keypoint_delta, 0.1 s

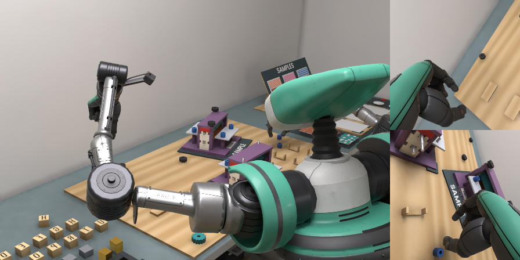R 315 663 1670, -8 98 21, -97 -3 -26, 19, tips 15 23 125, 15 70 126, 6 44 74, -10 40 66, -21 39 59. L -222 513 1281, 0 100 0, 39 0 -92, 15, tips 15 -26 124, 15 -68 126, 7 -44 74, -10 -40 66, -22 -39 60. Base. Camera 1566, 1 37 93, 100 -2 0

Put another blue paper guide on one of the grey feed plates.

R515513526492498507503499502t500500500i500500500m500500500r500500500l500500500 L500500500501500496498500504t500500500i500500500m500500500r500500500l501500499 B500500500
